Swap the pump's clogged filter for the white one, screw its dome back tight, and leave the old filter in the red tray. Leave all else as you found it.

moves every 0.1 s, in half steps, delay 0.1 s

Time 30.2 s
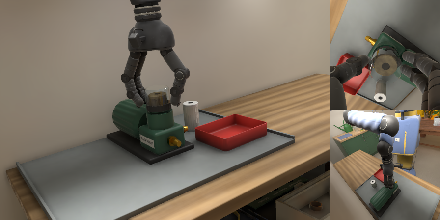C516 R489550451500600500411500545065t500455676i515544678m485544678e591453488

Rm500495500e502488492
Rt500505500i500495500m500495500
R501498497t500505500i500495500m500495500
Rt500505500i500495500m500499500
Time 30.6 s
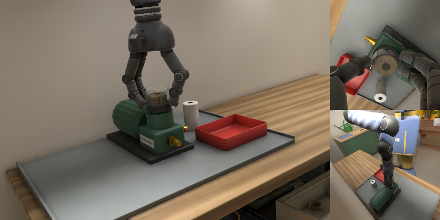C516 R489550451500600500411500545054t500461676i515538678m485539678e592451487

R501498497501498502500t500501500i500501500
R501498497501484502500t500512497i500492498m500491498e502490492
R501498497500466500500t500524493i500483496m500481496
R501498497500438500500t500533488i500475493m500474493
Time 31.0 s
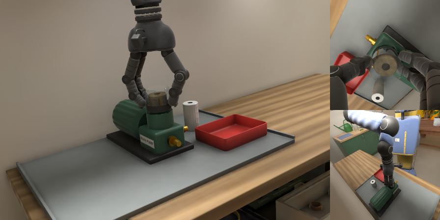C516 R489550451500600500407500537051t500463676i515536678m485537678e592450486

R501496497500414500500t500531489
R501496497500404500500t500533488i500476493m500474493
R500496496500402500500
R500496496500402500500e501472476
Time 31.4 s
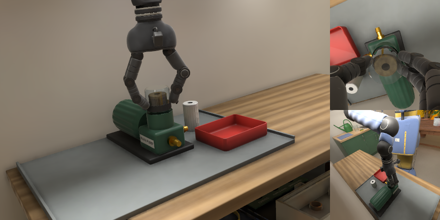C516 R489550452500600500403500474049t500464676i515535677m485536678e593446484

R500496496500400500500
R499496494501398502500
R499496494501398502500e503470467
R499496494500398500500
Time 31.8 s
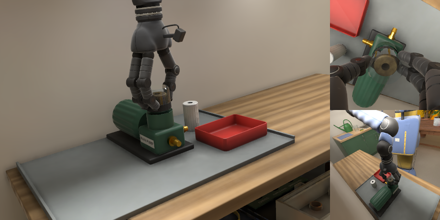C516 R489550452500600500448500414049t500463676i515534677m485536678e595440479

R497496492500396500500
R497496492500396500500e501470464
R499496491500396500500e503468458
R499496491500398500500e503472458
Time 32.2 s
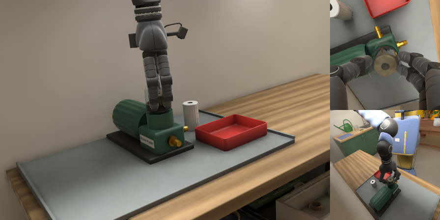C516 R489550452500600500524500403049t500463676i515534677m485535678e597432471

R499496491500396500500e503474458
R501496490500394500500e501474460
R501498490500392500500e501474457
R501496490500392500500e499476453
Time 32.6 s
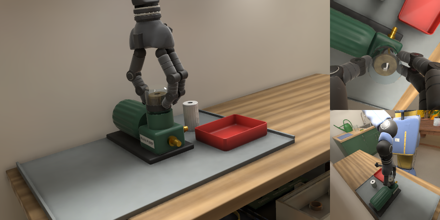C516 R489550452500600500586500449049t500463676i515534677m485535678e598425462

R501496490500390500500e499478453
R503498489500392500500e498480452
R503496489500392500500e496482451
R503498489499394498500
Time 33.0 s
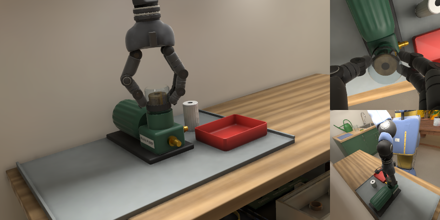C516 R489549452500600500596500529049t500463676i515534677m485535678e599419451

R504498491499400498500e494494475
R504496491500404500500e497500495
R505496492500406500500e497504502
R505496492499406498500e495504503
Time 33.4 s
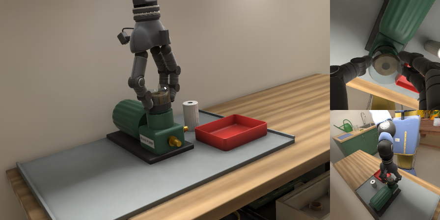C516 R489549451500600500549500587049t500464676i515535678m485536678e599416444

R503494493499408498500e495504503
R501494494500408500500e495504503
R502496496500422500500e495506503
R502496496500458500500
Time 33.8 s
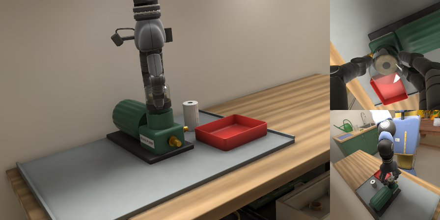C516 R489549451500600500481500598049t500464676i515535678m485536678e599416444

R501498497499488498500
hold
hold
R502482496e501504513
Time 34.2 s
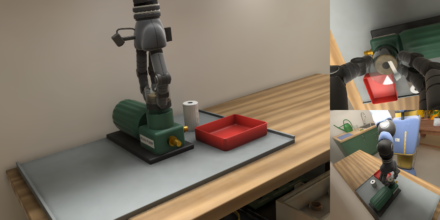C516 R489549451500600500470500595049t500464676i515535678m485536678e599416443

R502466496e506504522
R500454496e506502522
R496454490e503504517
R484466470500496500500e486516511
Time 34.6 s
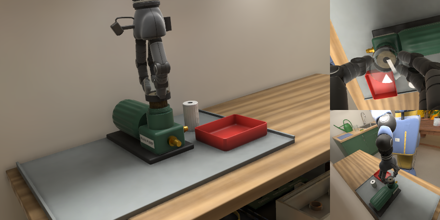C516 R489541451500600500470500595049t500464676i515535678m485536678e601416447

R467486447502494499500e465524493
R454496425502492499500
R447500415500490500500
R448506412500488500500
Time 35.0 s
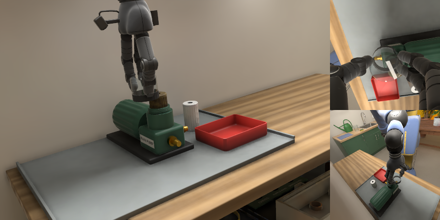C516 R481539439500600500465500594049t500464676i515535678m485536678e597418445

R451516417500488500500
R460542431500490500500
R470568448
R482588471499498503500e452554521
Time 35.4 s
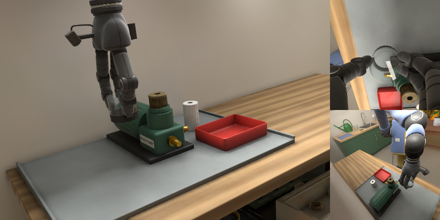C516 R471545423501600500458500591049t500464676i515535678m485536678e586424434

R493594485e456560543
R500586496e462554538
R500574496e468546524
R499560494e471544525
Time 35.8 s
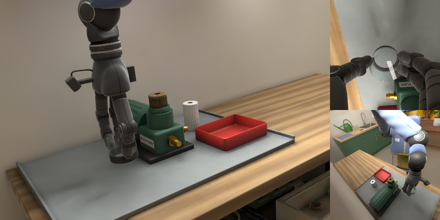C516 R469566420501600500458500591049t500464676i515535678m485536678e576435439

R501548494e473544528
R501534497e480534522
R501524497
R501518497
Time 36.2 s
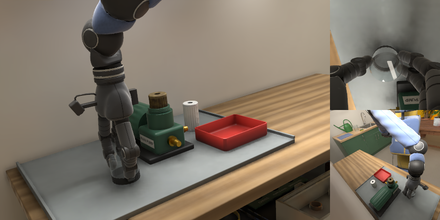C516 R468576419500600500458500591049t500464676i515535678m485536678e572443444

R501516497
R502516499
hold
hold
R502510499t500517496i500488498m500487498
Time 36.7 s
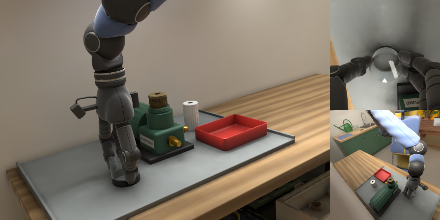C516 R468577419499600500458499591049t500464676i515535677m485536678e571444444

R501504497t500501500i500500501m500500501
Rt500499500i500501500m500501500
Rt500498500i500503500m500503500
R503502498t500497500i500503500m500503500
R503494498t500493500i500508500m500508500
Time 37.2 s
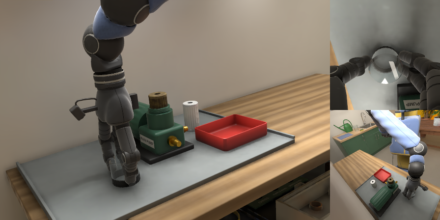C516 R468578419500600500458500591054t500461676i515537678m485539678e571444444

R503480498t500492500i500508500
R501464497
R502442499
R504428500501502502500t500500501i500500501m500499500
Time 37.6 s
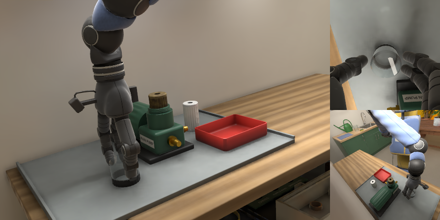C516 R468572419500600500458500591069t500453676i515545678m485545678e572442444

R511420507499510510500
R520420518497518518500t500501500i500499500
R527424525498524523500
R528432527498526523500
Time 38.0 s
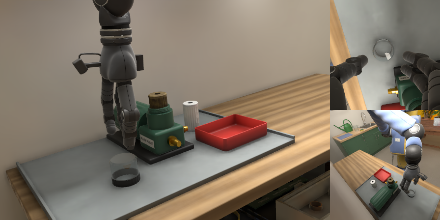C516 R471556422490600500467497594068t500454677i515544678m485545678e582433449

R530438526496526524500
R531446528496526524500
R534454533499526524500
R539462537499526524500
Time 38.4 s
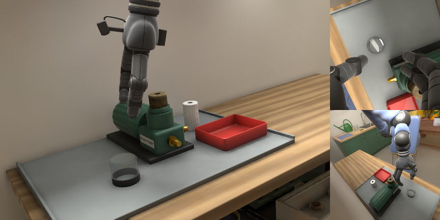C516 R477543428472596501487495599068t500454676i515544678m485545678e599425463

R546472540499524524500
R549482545498524523500
R550492547498524523500
R548498548498522520500e561500549
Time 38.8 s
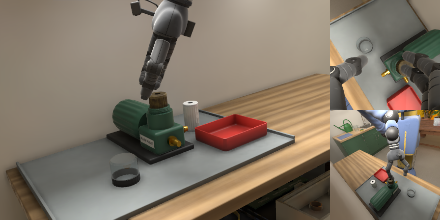C516 R487538438455589507508496600068t500454676i515544678m485545678e615422476

R541500540499518517500e549500538
R533500531500516514500e538502531
R525500522499512510500
R518500515501508506500
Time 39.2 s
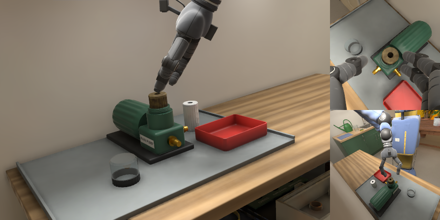C516 R495538447446583512521500598068t500454676i515544678m485545678e627422485

hold
R503498498500500500500
hold
hold
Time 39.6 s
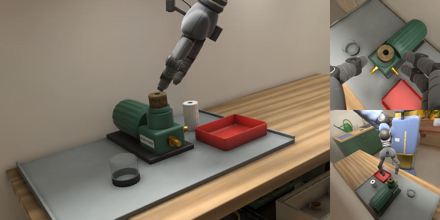C516 R497538449444582513524500597068t500454676i515544678m485545678e630422487

R494506499t500505500i500495500m500495499
R487516498
R483524499t500505500i500495500m500495500
R482528502t500505500i500495500m500495500
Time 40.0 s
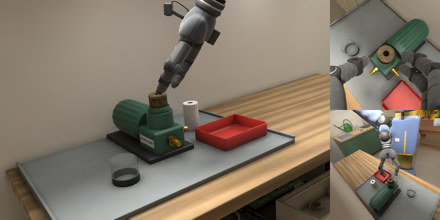C516 R495541449445582513523500597060t500458676i515541678m485541678e628423487

R482526502t500503500i500498500m500498500
R484522501t500512498i500491499m500492499
R487518501t500503500i500498500m500498500
R490512499t500510498i500492499m500492499e486508500
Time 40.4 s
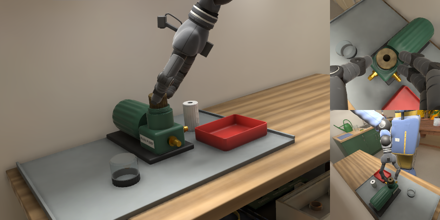C516 R492547450445582513523500597046t500466676i515535678m485535677e623426488

R496504498t500495501i500502501m500502501e493504497
R500498496t500495501
hold
Ri500502500
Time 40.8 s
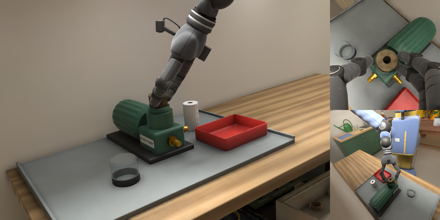C516 R491548450445582513523500597048t500464676i515535678m485535678e621427487

Rt500504500i500495500m500495500
R499498498t500505500
Rt500505500i500494500m500494500
Rt500505500i500494500m500495500
R501498497t500505500i500494500m500495500
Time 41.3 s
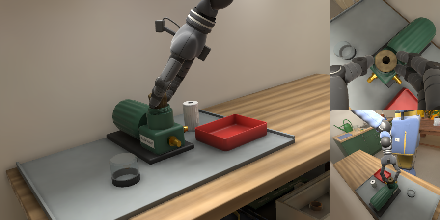C516 R490548450445582513523500597041t500467677i515531678m485531678e621427488

Rt500505500i500499500m500494500
Rt500503499i500497499m500498499
Rt500507498i500493498m500494498
R500496496t500511496i500490497m500492497
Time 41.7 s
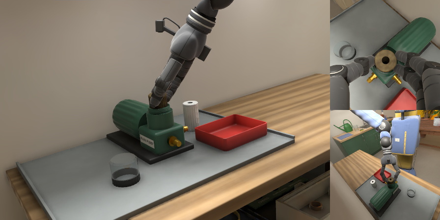C516 R490548450445582513523500597036t500470677i515529679m485528679e621427488

R500484496t500508498i500492498m500493498
R501468497t500509498i500491498m500492498
R501456497m500492498
R501450497t500510497
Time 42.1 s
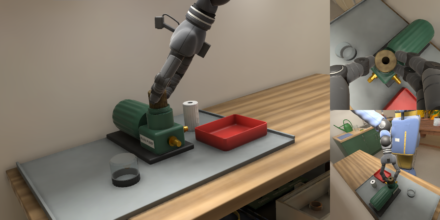C516 R490545450445582513523500597035t500470677i515528678m485528678e623426487

R501448497
R504450500500502500500e521482492
R524464504500504500500
R546480509500504500500
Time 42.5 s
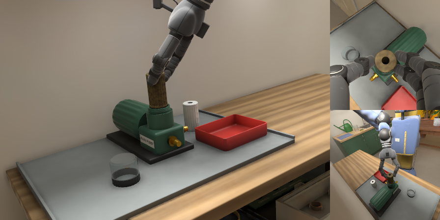C516 R491535451444582514524500597034t500471677i515528678m485528678e627422485

R570492518500506500500
R586500522502510499500e562492520
R592504523502510499500e566490520
R592508523500510500500t500512496i500490497m500491497e567496525
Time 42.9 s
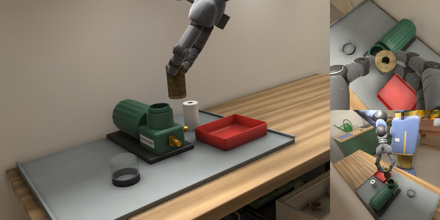C516 R505533455445582516529500596034t500471677i515528678m485528678e639419489

R589522523500510500500t500513496i500489497m500490497e559504527
R584540521501508497500e546516533
R567552517501506497500e522544555
R551558513e504554559
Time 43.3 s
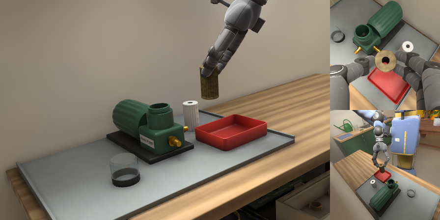C516 R525538460446582520535500594034t500471676i515528678m485527678e653420495

R533558508
R521548503502502499500
R513534499
R510522496
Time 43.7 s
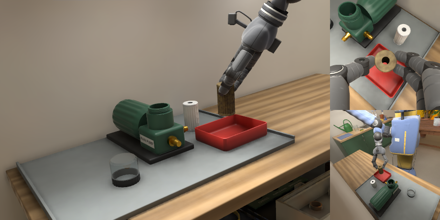C516 R533551463447582521537500593034t500471676i515528678m485527678e652428504

R504510500
R502502499
hold
hold
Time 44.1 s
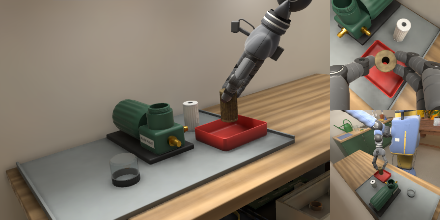C516 R534554463447582522537500593034t500471676i515528678m485527678e651430505

R501508497
R501522497
R499532498e484520512
R499534498e481520512
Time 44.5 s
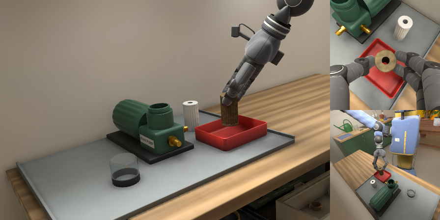C516 R534558463447582522537500593034t500471676i515528678m485527678e649431505

R501528497e484518512
R502520496e490514511
R502516496e492512510
R501512497e494512509
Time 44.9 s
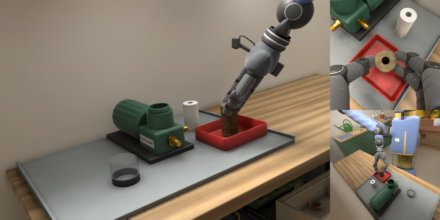C516 R534564463447582522537500593034t500471676i515528678m485527678e645434506

Re498510508
R501500497
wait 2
Rt500506499i500494499m500495499
Rt500501500i500499500m500499500
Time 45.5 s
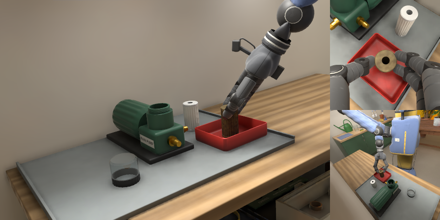C516 R534565463447582522537500593034t500471676i515528678m485527678e644435507

R500498496t500498500i500501500m500502500
Rt500497500i500503500m500503500
Rt500496500i500504500m500504500
R502496496t500492500i500508500m500508500
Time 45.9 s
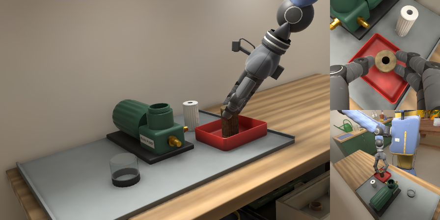C516 R534565463447582522537500593038t500469677i515530679m485529678e644435507

R510484494t500485500i500515500m500515500
R518468491t500488500i500513499
R521446496i500508499e549478496
R514434508500502500500e558476495
